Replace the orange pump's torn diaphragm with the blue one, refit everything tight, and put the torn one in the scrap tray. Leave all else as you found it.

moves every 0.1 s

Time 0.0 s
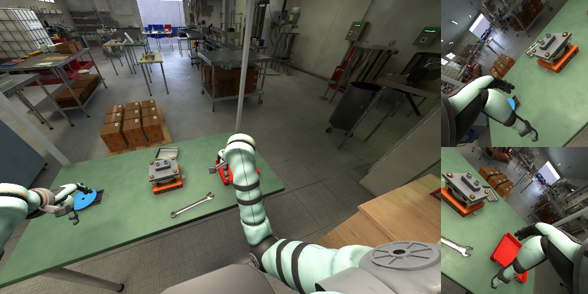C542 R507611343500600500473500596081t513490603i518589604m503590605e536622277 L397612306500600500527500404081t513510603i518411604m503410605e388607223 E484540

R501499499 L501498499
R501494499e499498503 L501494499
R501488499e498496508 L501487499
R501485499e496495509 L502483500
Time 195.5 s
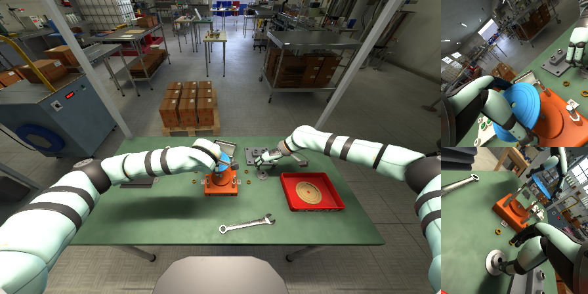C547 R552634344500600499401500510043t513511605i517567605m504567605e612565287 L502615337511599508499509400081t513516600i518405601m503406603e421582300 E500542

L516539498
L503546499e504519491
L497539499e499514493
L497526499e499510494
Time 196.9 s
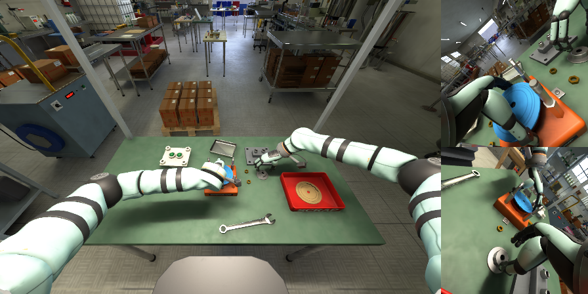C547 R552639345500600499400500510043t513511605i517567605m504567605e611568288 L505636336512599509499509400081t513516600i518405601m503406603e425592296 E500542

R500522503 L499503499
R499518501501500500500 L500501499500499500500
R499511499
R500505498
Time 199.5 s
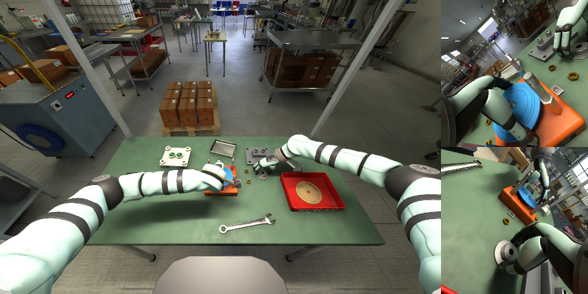C547 R552646346500600500400500510043t513511605i517567605m504567605e608574288 L505639336512599508500508400081t513516600i518405601m503406603e425593295 E500542

Rt500510500i500490500m500490500 L499500499t500499500i500501500m500501500
Rt500503500i500499500m500499500 L499500499501500500500t500501499i500499499m500499499
Rt501510498i500494499m500497499 Lt499501499i500499499m500498499
Rt500499500i500497500m500496500 Lt497502499i500498499m500498499
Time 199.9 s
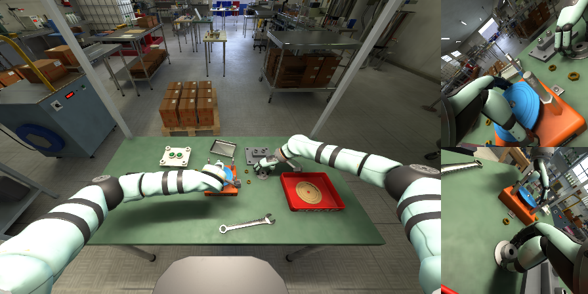C547 R552647346500600500400500510032t513518604i517562605m504562605e608574288 L505639337512599509499509400081t513517599i518404600m503404602e425593295 E500542

R499496499m500496500 L499498498t501503498i499497498m500497498
R499486499t500501500i501500500m500501500 L499486498t501507496i499494495m500494495
R499473499t501513497i500496499m500500499 L499472499t500507496i500495496
R497461498500499500500t502522494i500489497m500495498 L499459499t500503497e499484509
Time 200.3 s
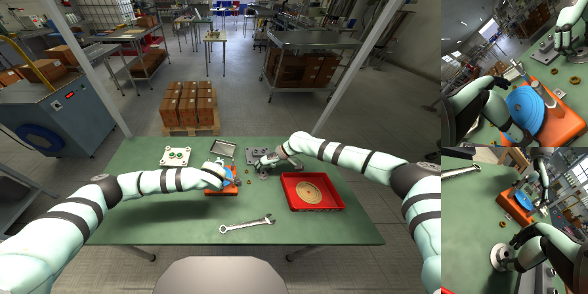C547 R552641346500600500400500510027t513520604i518559605m504560605e610570287 L505633336512599509500509400081t513524596i518399596m503399598e425592295 E500542

R492455497500496500500t502523493i499486496m500492498 L498452500t500500499e499479512
R481459495500486500500t499494502i500502501m500500501 L490456505500500501500
R483476496499486500500t498488504i500506502 L489475505t500499501
R492492499t499496502i500500501m500500501 L494492502
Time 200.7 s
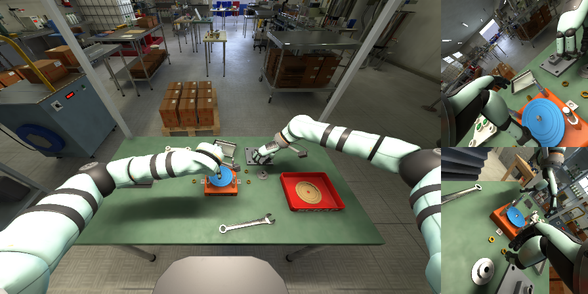C547 R547625345500600500400500495015t513528603i517554604m504557605e609563291 L502617338511599509499509400081t513524595i518398596m503397597e423584299 E500542

Rt499495502i500501501m500498501
Rt500505500i500498500m500498500
Rt500494501i501504501m500501500 L500498498
R506503497500505500500t500490501i500509501m500506500 L498489499
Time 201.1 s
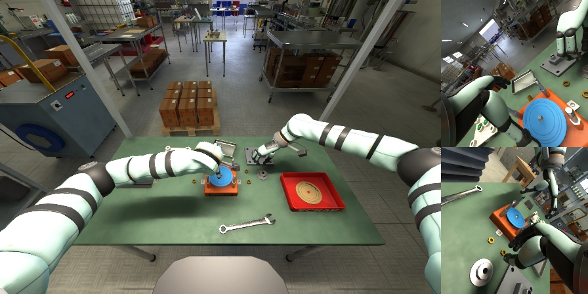C547 R546625345500600499400500495015t513528604i517554605m504556605e609563290 L502617338511599509499509400081t513523596i518398596m503397597e422584299 E500542

R514511495501513500500t500484500i500513500m500511500 L495477502
R514516495501512500500t500488500 L482481509499500501500
R508518496500506500500i500506500m500506500 L466494518498500502500
R502513498 L456503524498500502500
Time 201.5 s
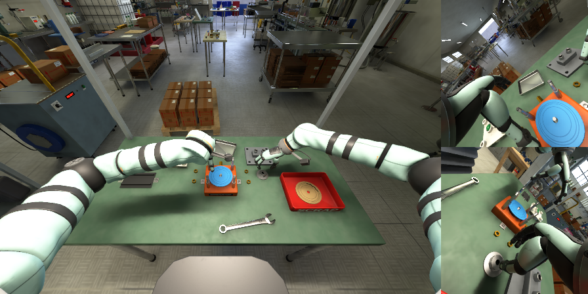C547 R551632343499600500400499509041t513513604i517566605m504566605e613566286 L493611343510599508499508400081t513523596i518398596m503397597e416580299 E500542

R499504500 L453508525498500503500
L453511525498500503500
L455514524498500503500
L457516523499500502500
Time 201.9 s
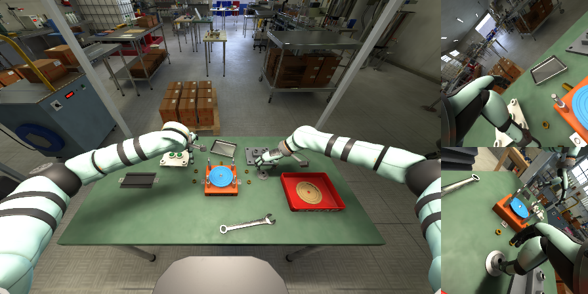C547 R552634343500600500400500510043t513512604i518567605m504567605e613566286 L474616354505600504499504400081t513523596i518398596m503397597e405578294 E500542

L458518522499500502500
L458518523498499503500
R499499499 L458518523498499503500e493497496
L465515519499500502500
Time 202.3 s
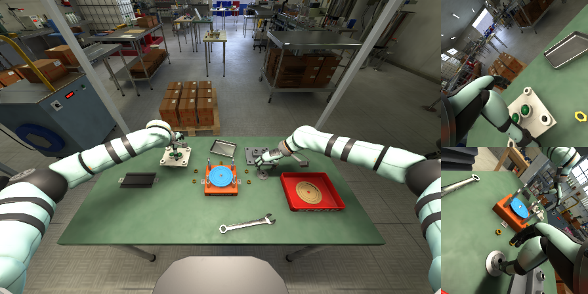C547 R552634343500600500400500510043t513512604i518567605m504567605e613566286 L455625365501600501499501400081t513523596i518398596m503397597e399578290 E500542

L474510513
L486505507500500501500
hold
L500499499
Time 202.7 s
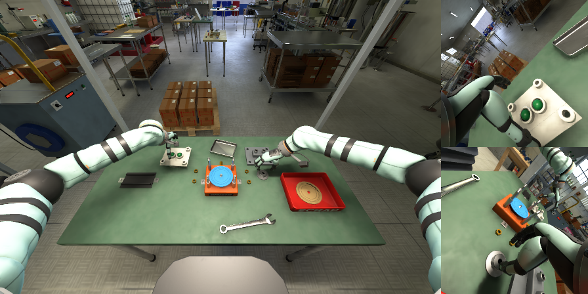C547 R552634343500600500400500510043t513512604i518567605m504567605e613566286 L447628369500600500499500400081t513523596i518398596m503397597e398577289 E500542

hold
hold
hold
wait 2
L501498498
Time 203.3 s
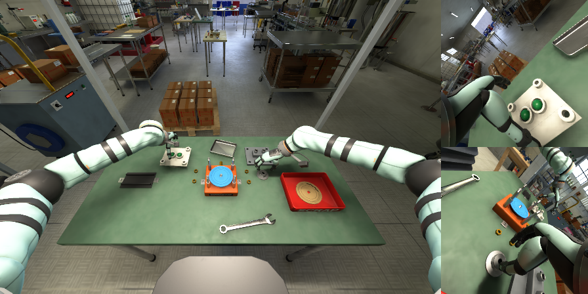C547 R552634343500600500400500510043t513512604i518567605m504567605e613566286 L448629369500600500499500400081t513523596i518398596m503397597e398578289 E500542

hold
hold
R501507502
R502515506
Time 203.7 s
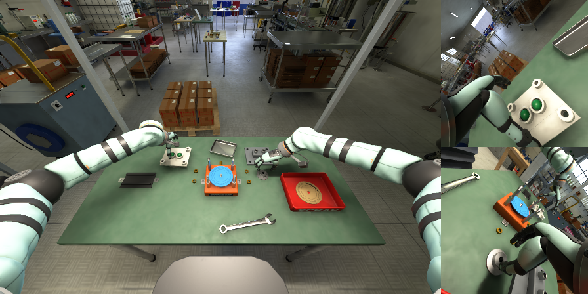C547 R552637344500600500400500510043t513512604i518567605m504567605e613568286 L448628369500600500499500400081t513523596i518398596m503397597e398578289 E500542

R502521505
R501522502
R500517500
R500511499 L500498499
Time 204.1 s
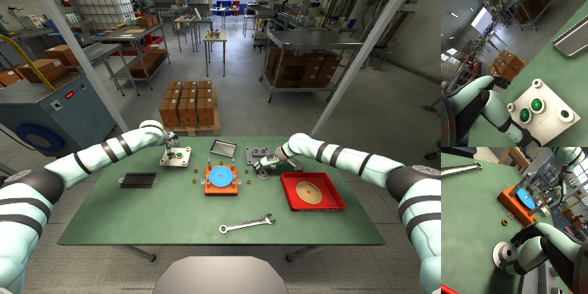C547 R553645346499600500400500510043t513512604i518567605m504567605e609574287 L448629369500600500499500400081t513523596i518398596m503397597e398578289 E500542

hold
R500500499
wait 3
Rt500506500i500494500m500495500
Rt500512500i500489500m500489500
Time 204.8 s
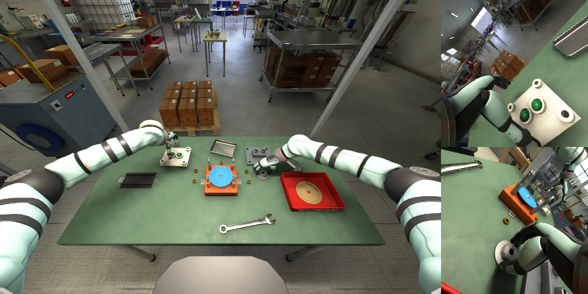C547 R553646346500600500400500510041t513513604i518566606m504566605e609575287 L448628369500600500499500400081t513523596i518398596m503397597e398578289 E500542

Rt500505500i500498500m500499500
Rt501512498i500493499m500497499
Rt501518495i500489497m500496498
Rt502520494i500487496m500493498
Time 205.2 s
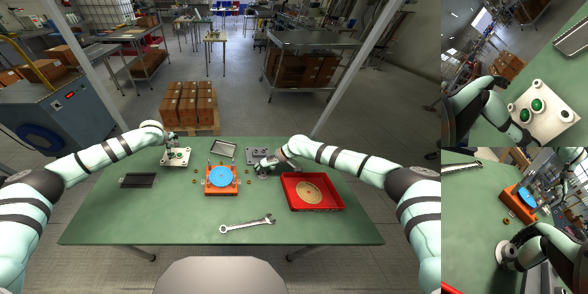C547 R553646346500600500400500510028t513521604i518561605m503561605e609575287 L448628369500600500499500400081t513523596i518398596m503397597e398578289 E500542

Rt502520494i499485496m500492498
R499497499t502520494
R499491499
R500484499t502521493
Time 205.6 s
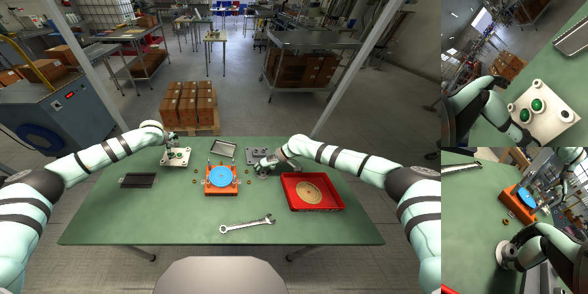C547 R553645346500600500400500510027t513521604i517560605m503560605e609574287 L448628369500600500499500400081t513523596i518398596m503397597e398578289 E500542

R500472498t502522493i500485496e506481502
R498461498500499500500t502523493m501492498
R488456497500491500500
R476456494500481500500
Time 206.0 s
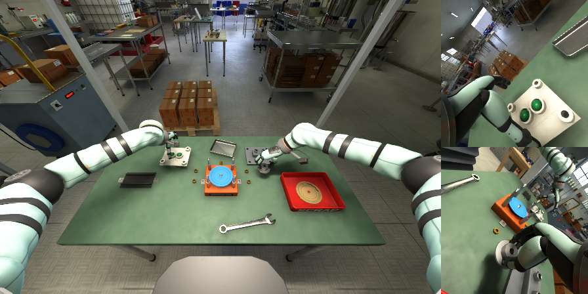C547 R550630345500600500400500504026t513521604i519560605m504560605e611565288 L448628369500600500499500400081t513523596i518398596m503397597e398578289 E500542

R466460492500473500500
R460464492500468500500
R457468491499466500500
R455473490499464500500e451490528
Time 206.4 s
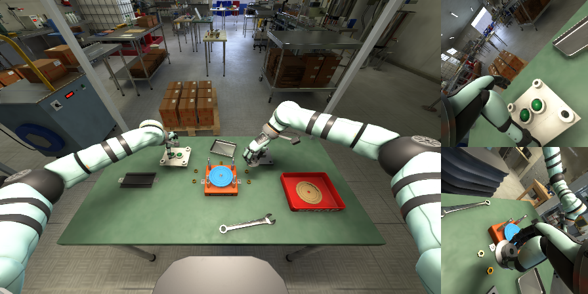C547 R534615342500600500409500459026t513521604i519560605m504560605e599560298 L448628369500600500499500400081t513523596i518398596m503397597e398578289 E500542

R452483489500461500500e442493526
R449492488500459500500e433503522
R450499489500458500500e425512515
R454507490500457500500e421514506
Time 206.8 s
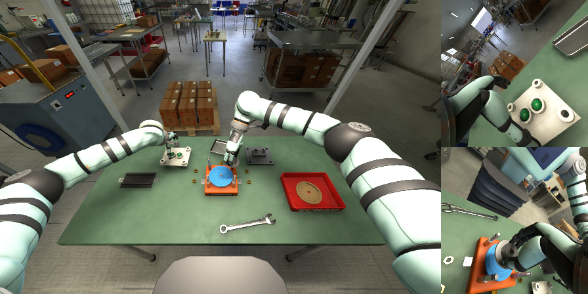C547 R512611338500600499450499413026t513521604i519560605m504560605e571561308 L448628369500600500499500400081t513523596i518398596m503397597e398578289 E500542

R470524492501458500500
R487538495501460500500
R498535497500469500500
R502526498501479500500
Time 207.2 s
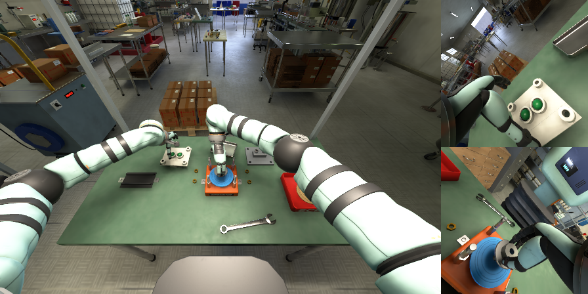C547 R504625336500600499507499400026t513521604i519560605m504560605e545568305 L448628369500600500499500400081t513523596i518398596m503397597e399577289 E500542

R503513499501489500500
R503503499
hold
hold
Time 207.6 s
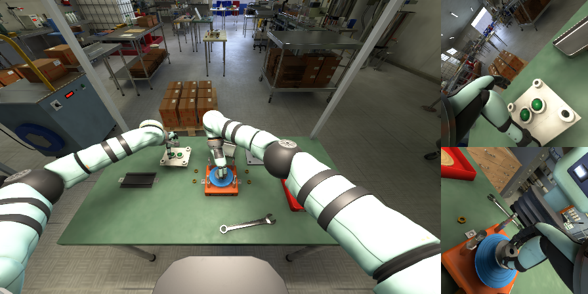C547 R504629336500600499516499401026t513521604i519560605m504560605e540570303 L448628369500600500499500400081t513523596i518398596m503397597e399578289 E500542

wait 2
Rt503523492
R503498497
hold
R503497497
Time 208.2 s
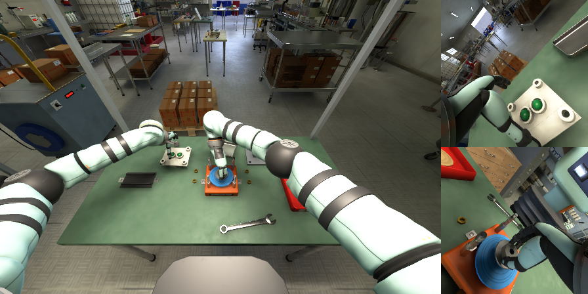C547 R504629336500600500516500401026t513521604i519560605m504560605e542570304 L448628369500600500499500400081t513523596i518398596m503397597e399578289 E500542

hold
R502498498
hold
R502500499
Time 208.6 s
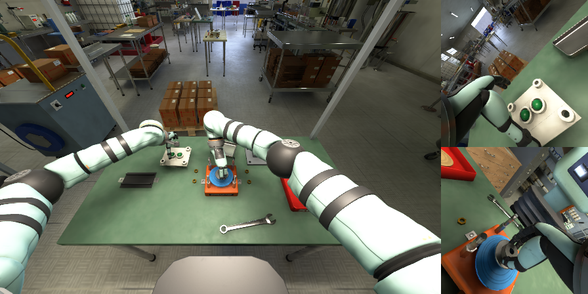C547 R504629336500600500516500401026t513521604i519560605m504560605e542570304 L448628369500600500499500400081t513523596i518398596m503397597e399578289 E500542

R503503501
R502504501
R502504499
R502502498501508500500
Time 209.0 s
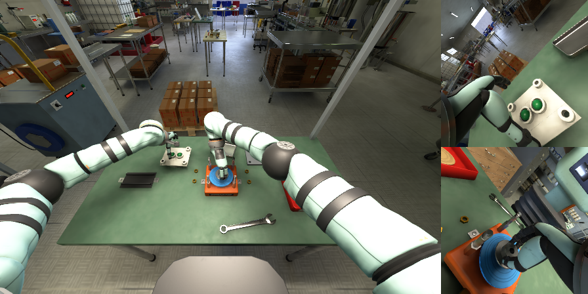C547 R505631337500600500516500401026t514521604i519560605m504560605e540571303 L448628369500600500499500400081t513523596i518398596m503397597e399578289 E500542

R502501497500520500500
R503501497500532500500
R503500497500543500500
R503499496500549500500e556508502
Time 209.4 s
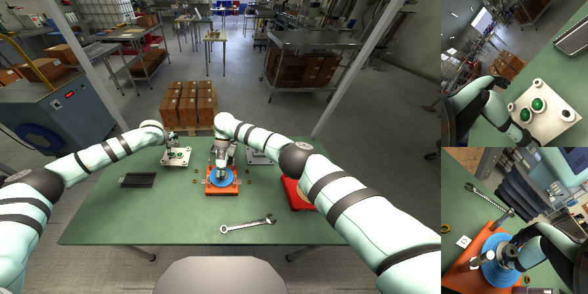C547 R505632336500600500471500404026t512521604i519559605m504561605e555574305 L448629369500600500499500400081t513523596i518398596m503397597e399578289 E500542

R504498495500551500500e558507498
R503498495500552501500t505522493i498485496m500490497
R501498495501552501500
R501498495501552501500
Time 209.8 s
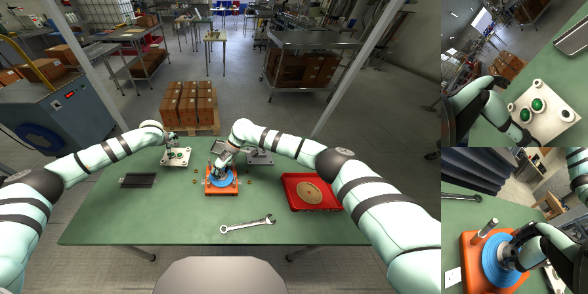C547 R505632335501600501412501453026t511521604i518559605m503561605e579576302 L448629369500600500499500400081t513523596i518398596m503397597e398578289 E500542

R501498496500551501500
R501499497500548501500
R501499497500545501500
R502498498500543501500
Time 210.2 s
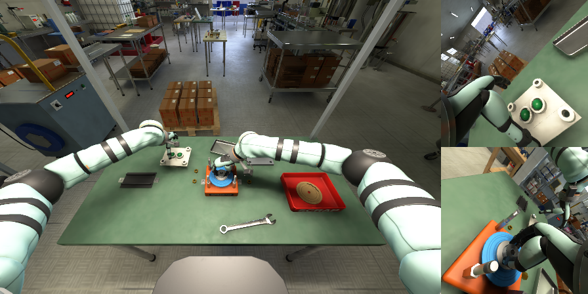C547 R504632335501600500403501524026t512522604i517559605m503561606e591573299 L448628369500600500499500400081t513523596i518398596m503397597e399578289 E500542

R502498498500541501500
R502498498501542500500
R502498497501545500500
R501498497501549501500
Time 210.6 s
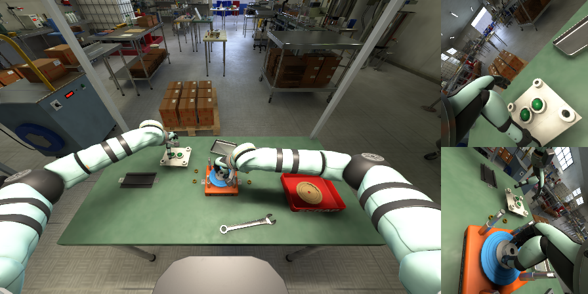C547 R504632335501600499437501578026t515523604i518561606m503562606e590577298 L448629369500600500499500400081t513523596i518398596m503397597e399578289 E500542

R501498497501551501500t502520493i499482495m501489496
R500498497501551500500
R500498497501551500500
R500498497501548500500
